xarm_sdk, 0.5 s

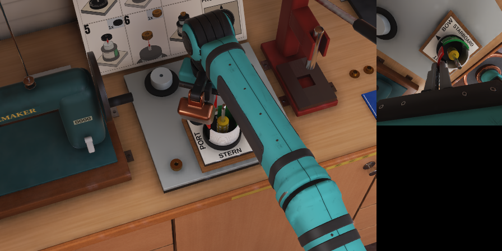R 737 164 143, 0 0 -100, -44 -90 0, 4. Camera -4 323 1222, 54 -8 -84, -17 -99 -1
arm.set_servo_cartesian([736.7, 163.5, 142.7, 179.8, -0.2, -26.1])
arm.set_gripper_position(34)

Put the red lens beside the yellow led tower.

arm.set_servo_cartesian([736.6, 163.7, 98.1, 179.8, -0.2, -26.0])
arm.set_gripper_position(2)
